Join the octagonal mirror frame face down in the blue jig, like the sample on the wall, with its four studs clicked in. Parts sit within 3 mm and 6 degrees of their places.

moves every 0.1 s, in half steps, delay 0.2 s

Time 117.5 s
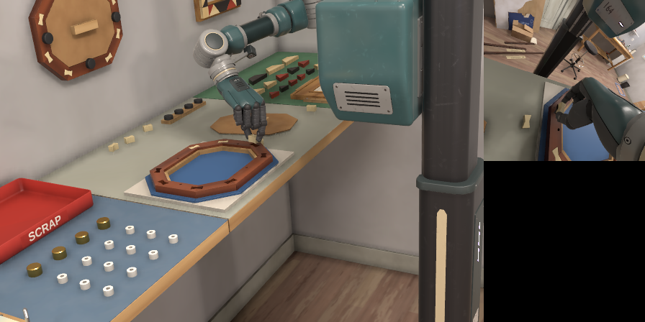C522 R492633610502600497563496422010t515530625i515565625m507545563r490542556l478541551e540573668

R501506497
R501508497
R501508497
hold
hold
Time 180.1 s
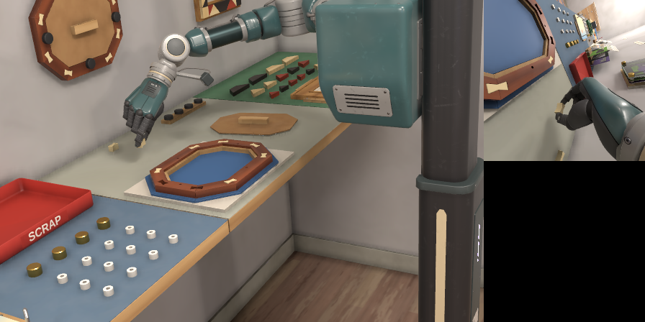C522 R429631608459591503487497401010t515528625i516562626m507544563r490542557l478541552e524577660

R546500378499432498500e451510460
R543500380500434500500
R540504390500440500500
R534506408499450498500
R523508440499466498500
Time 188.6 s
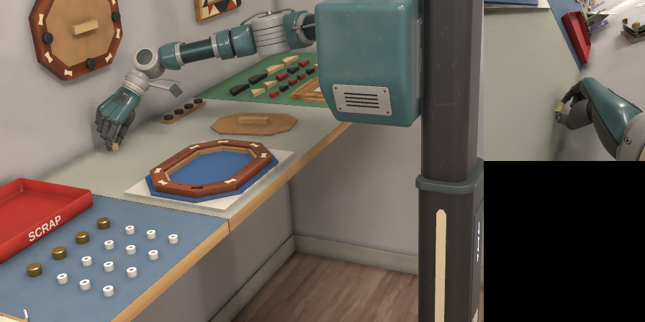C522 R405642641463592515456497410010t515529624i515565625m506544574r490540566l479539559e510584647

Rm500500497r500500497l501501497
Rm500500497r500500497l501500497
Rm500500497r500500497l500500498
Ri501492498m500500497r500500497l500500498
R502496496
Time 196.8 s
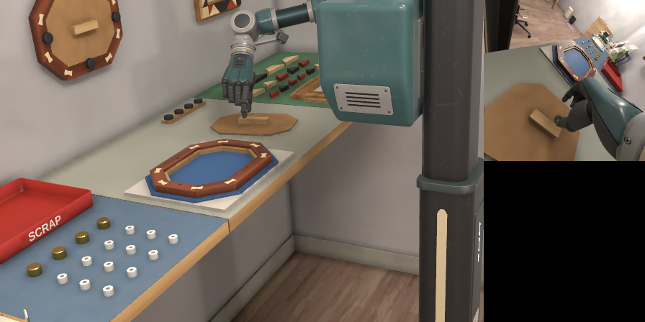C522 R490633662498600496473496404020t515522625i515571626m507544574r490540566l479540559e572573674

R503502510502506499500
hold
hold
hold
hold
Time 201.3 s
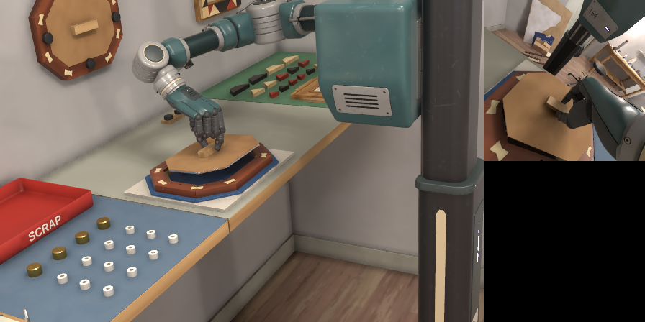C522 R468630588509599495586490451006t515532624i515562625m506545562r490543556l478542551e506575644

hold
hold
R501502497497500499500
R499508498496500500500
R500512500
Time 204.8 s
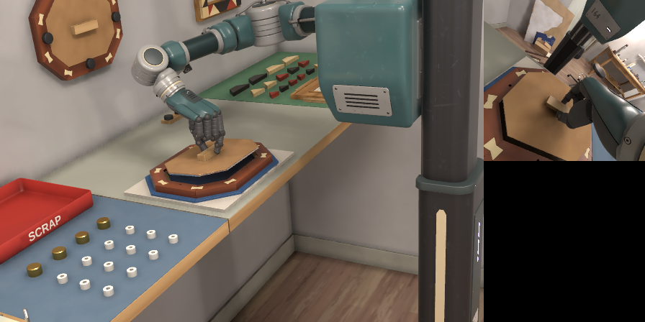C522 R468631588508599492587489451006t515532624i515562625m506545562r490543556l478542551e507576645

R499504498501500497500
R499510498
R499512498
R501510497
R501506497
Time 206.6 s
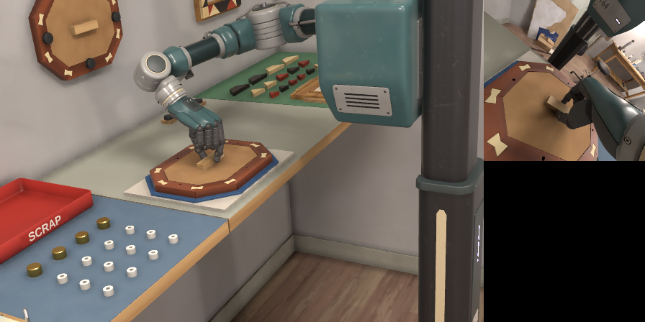C522 R467635589505600495587493451008t515531624i515564626m506545562r490543556l478542551e507578645

Rt500497500i500502500
Rt500492500i500506500m500499504r500500503l500500502
Rt500491500i500505500r500499504l500499503
Rt500491500m500499508r500498507l501497504
R501500497m500499507l501498505
Rm500500503r500501504l500500503
Rm500500502r500500502l500500503
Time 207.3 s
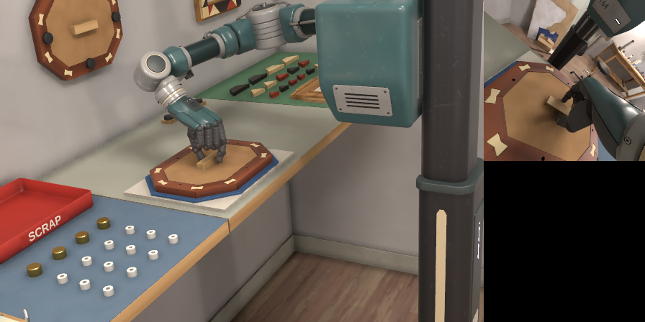C522 R467635589505600495587493451019t515523624i515570626m506543569r490541561l478539555e507578645

Rm500500502r500500502
Rt500499501m500500502
Rt500500501m500500502l501500501
Rm500501502r500499501
Rt500501500
R502494496t500497500i499502500
R502482496
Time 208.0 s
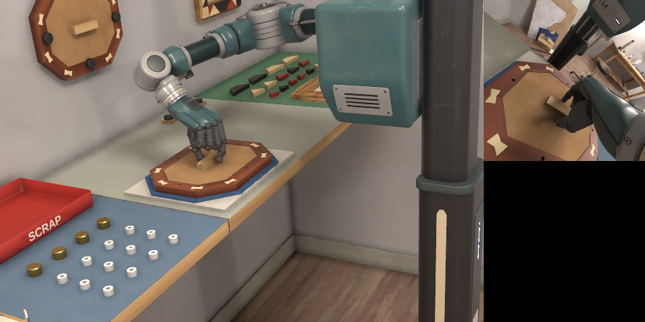C522 R467635589505600495587493451020t515522625i515570626m506543574r490540566l479539559e507578645

R500472504500504500500t500498500e504484507
R499470514500512500500t500501500e512478516
R498478536500528500500
R495488566502546499500
R490496594502564499500
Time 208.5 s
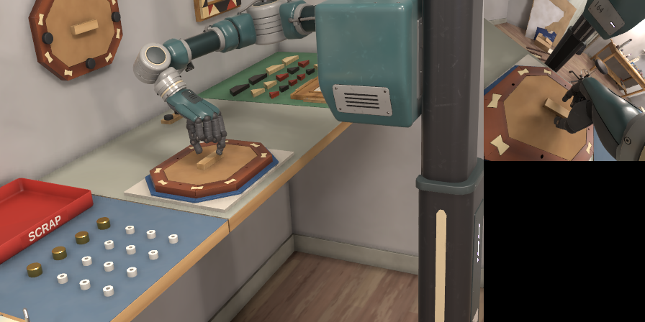C522 R467630591504600494584494445023t515520625i515572626m506544574r490540566l479539559e510575649

R491500610500576500500e585498566
R490500617500582500500e589494561
R489498618503584501500
R488500617503584501500
R489500618502582499500
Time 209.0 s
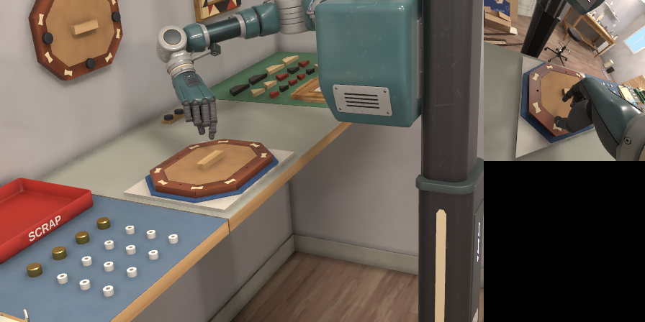C522 R465629619501600494533494406022t515521625i515572626m506544574r490540566l479539559e532574665

R489500618502582499500e569494527
R489500618502582499500e566488521
R489498618503582501500
R489498618503582501500
R489498618500584500500
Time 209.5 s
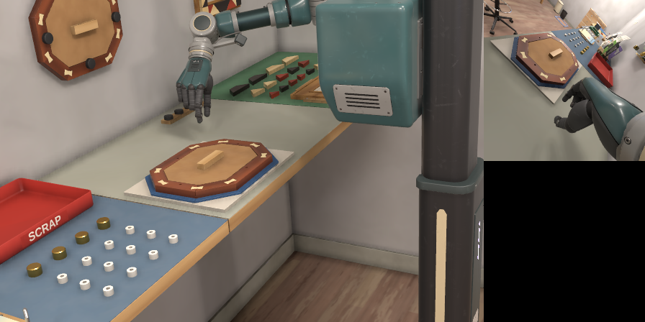C522 R461630652498600495458495410022t515521625i515572626m506544574r490540566l479539559e551573672

R489500618502584499500e534490506
R488500617502582499500e516484504
R486498618503582501500
R486498618502582499500
R489498618502582499500
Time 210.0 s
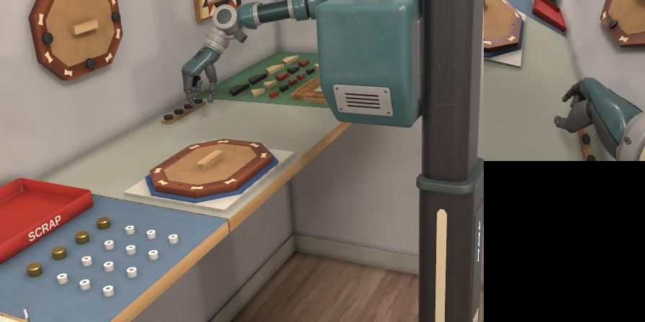C522 R458630685497600498406496465022t515521625i515572626m506544574r490540566l479539559e559570673

R487502612502580499500
R488510605502576499500e454486492
R489518583503562498500
R490518554504540500500
R495516526502522499500
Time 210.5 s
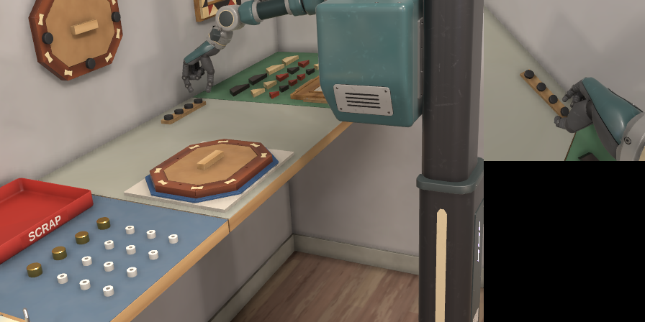C522 R455632716497600500407497537022t515521625i515572626m506544574r490540566l479539559e551567672

hold
R501500497502502499500
hold
hold
hold
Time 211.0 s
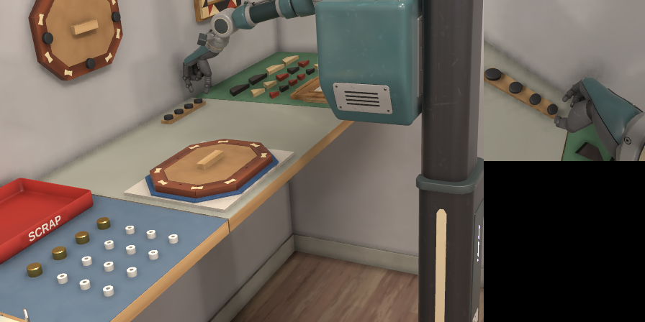C522 R454634722498600501414497550022t515521625i515572626m506544574r490540566l479539559e548567671

hold
R501496495
R500496493
hold
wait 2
R499506491
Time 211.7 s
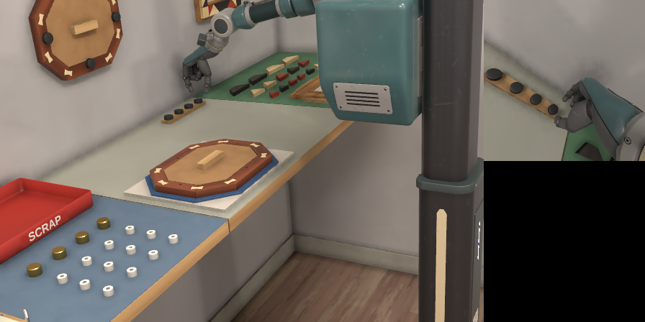C522 R454634721498600501413497550022t515521625i515572626m506544574r490540566l479539559e548567671

R497516488
R497524488
R498526489t500504500i500495500
R499520494t500506500i500493500
R500512496t500506500i500493500
Rt500506500i501492500
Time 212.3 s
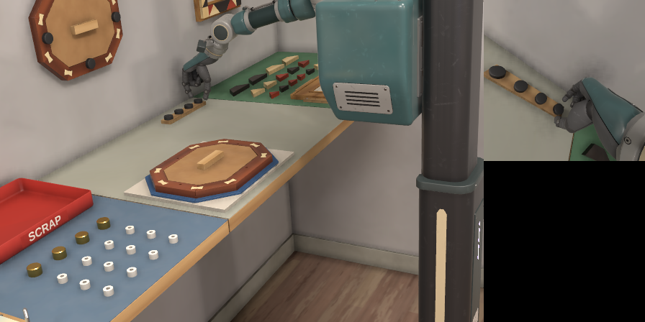C522 R453640720498600501413498550019t515523625i515570626m506544574r490540566l479539559e547570671

R502500496t500505500i501492500
Rt500501499i500496499
Rt501506498i501493497m500500499r500500499
R502500496t501511497i502490496m500500497r500500497l500500498
Rt501513497i502488496
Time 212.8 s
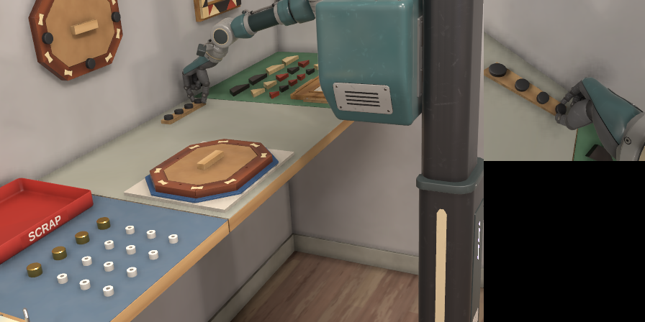C522 R453641720498600501413497550012t515527625i515564626m506544574r490540566l479539559e546570671

Rm500500497r500500497l501500497
Rm500500497r500500497
R502498496m500500497l501501498
R505496497m500500497r500500497l500500498
hold
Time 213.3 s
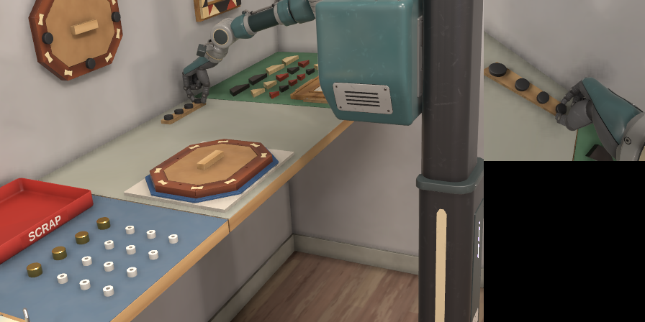C522 R453641720498600501413497550010t515528624i516563625m506544570r490540562l479539556e546570671

R502498496m500500497r500501497l500500498
hold
hold
R502484496m500500497r500501498l500501498
R501468495
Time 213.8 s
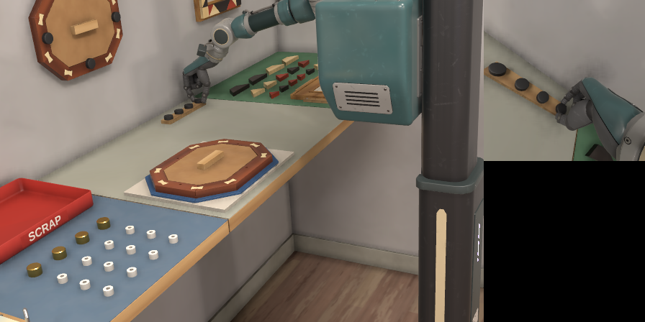C522 R453641720498600501413497550010t515528624i515563625m506544566r490541558l479540553e547570671

R502448487
R501438474m500501499r499501499l500501499
R499448447e523460503
R497468420e524460502
R495486394e522468501
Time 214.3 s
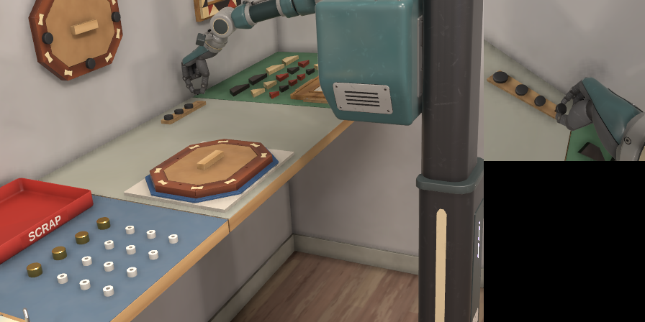C522 R453630717498600502414497550011t515528624i515563625m506545563r490542556l478541551e551563672

R496496379e519476500
R496500372e509482499
R496500372e499488498
R496500372e491488496
R495498373
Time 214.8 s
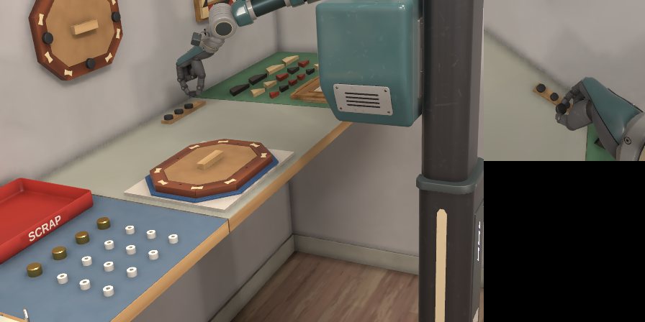C522 R452628687497600503413496550011t515528624i515563625m506545563r490542556l478541551e555556672

R495500373
R495500373
R496500372e452492486
R497498374e445490481
R496498375e437494477
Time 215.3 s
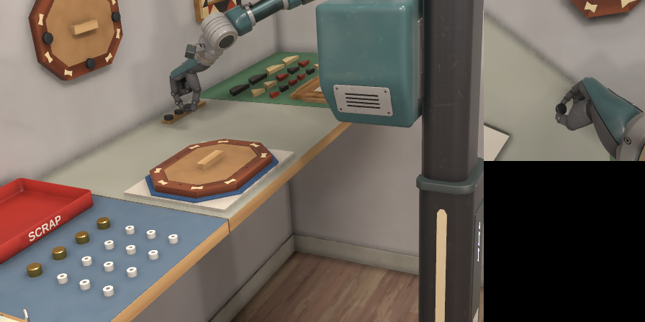C522 R450627650497600502414496550011t515528624i515563625m506545563r490542556l478541551e546554670

R496500375e432494471
R496500375
R494500376
R495510382e420506452
R496522395e427510450
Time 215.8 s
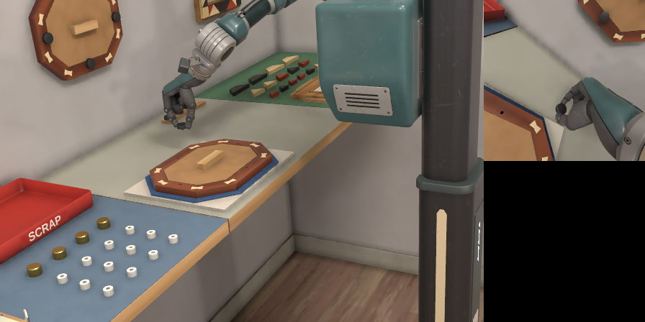C522 R449627621496600502414496550011t515528624i515563625m506545563r490542556l478541551e527553661

R498524422
R499522452
R501512478
R500504493
hold
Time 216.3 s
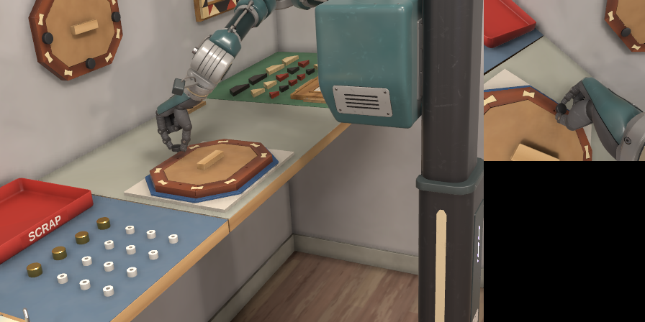C522 R448632600496600502414496550011t515528624i515563625m506545563r490542556l478541551e514556652

hold
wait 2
R500500500
hold
hold
R501500497
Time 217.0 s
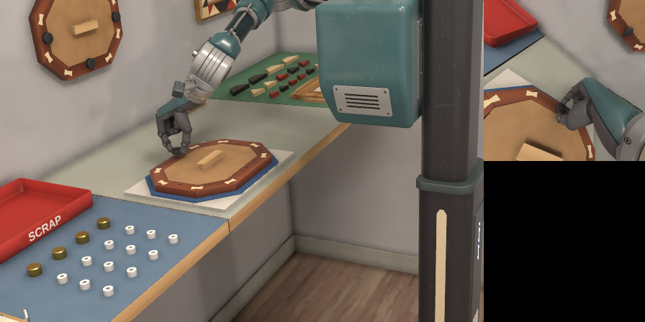C522 R448632600496600501414496550011t515528624i515563625m506545563r490542556l478541551e514556652

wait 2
R500504496
R499506494
R500508496
R501506497
R502506496
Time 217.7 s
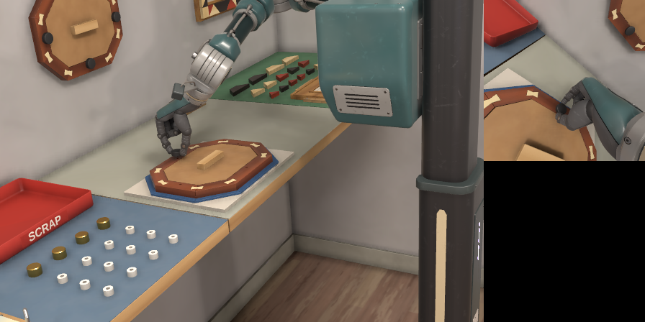C522 R447634599496600502414496550011t515528624i515563625m506545563r490542556l478541551e514557652

R501506497
hold
hold
hold
Rt501506499i501494499
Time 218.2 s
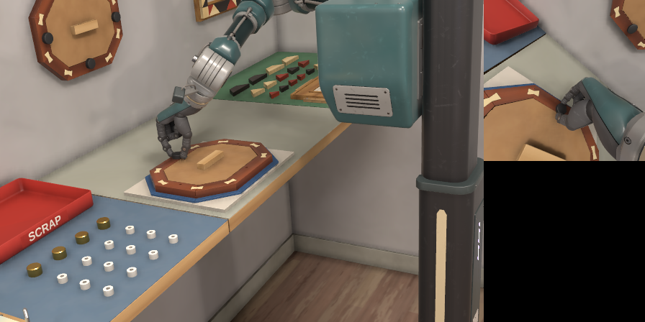C522 R448635599496600502414496550011t515528624i515563625m506545563r490542556l478541551e514558652

R501500497t501500500i500499500
Rt500499500i500501500
Rt500499500i500502500
Rt500498500i500502500
Rt500497500i500503500
Rt500493500i500506500m500498503r500500503l500499503
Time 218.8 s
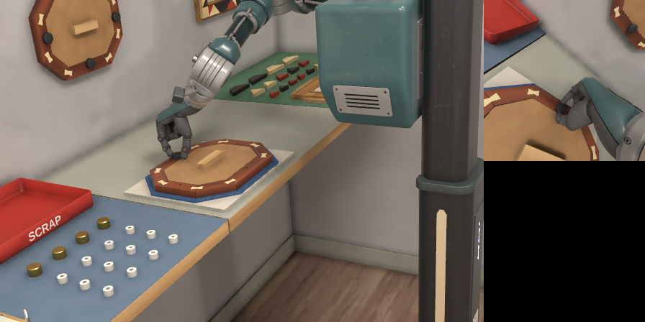C522 R448635599496600501414496550014t516526625i515565626m506545563r490542556l478541551e514558652

Rm500498507r500499504
Rt499495500m500498507r501497505l501498506
Rt499497499m500500506r500499506
Rm500501505l500500503
Rt500501500r500501503l500500502
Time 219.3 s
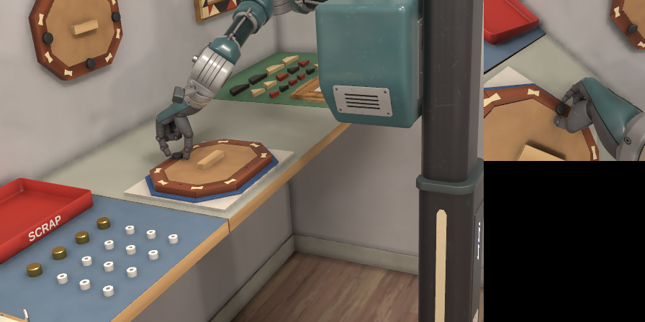C522 R448635599496600501414496550022t515520625i515571626m506543570r490540561l478540556e514558652

Rt500503500r500500502
R501496497r500500502l501500501
R501494497t500502500m500500501l501500501
hold
hold
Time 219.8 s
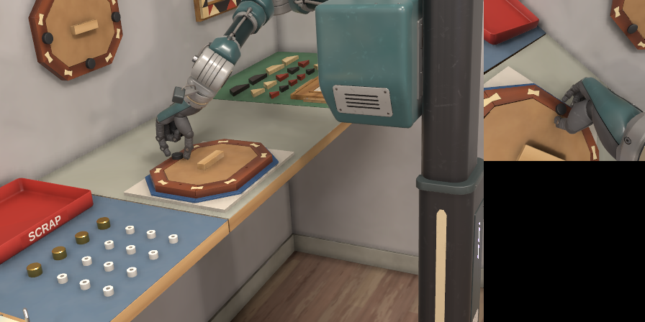C522 R448635599496600501414496550022t515521624i515572626m507544574r490540566l478539558e514558652

hold
R501488497t500499500i500501499
R502476499
R501472513
R500478535e525484518
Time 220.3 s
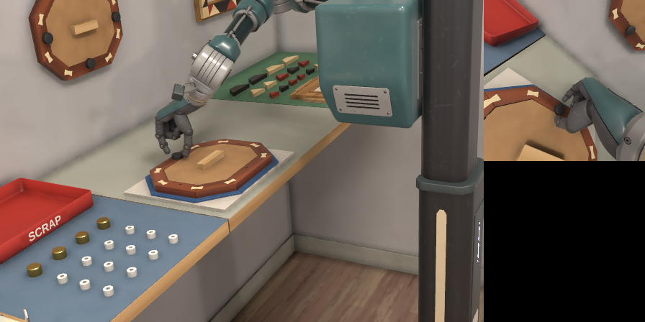C522 R448632599496600501414496550022t515521624i516572625m507544574r490540566l479539559e514557652

R498486567e545484534
R493494595e560494543
R493500613e569500545
R493498622
R493498625
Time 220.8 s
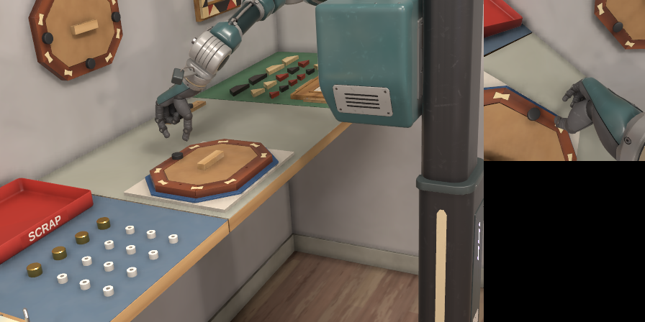C522 R446629620497600502414496550022t515521624i515573625m507544574r490540566l479539559e527554661

R493498625
R492500623e547504521
R492500623e540502516
R493498625e533506513
R493498625e524508509
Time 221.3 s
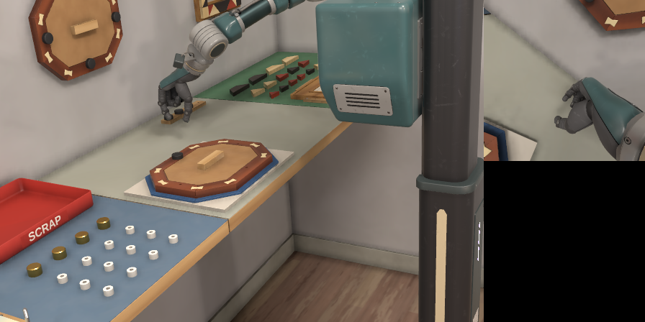C522 R444629654497600502413497550022t515521624i515573625m507544574r490540566l479539559e542555668

R493498625e515508505
R492500623
R495506617
R494514604
R495518575503500501500
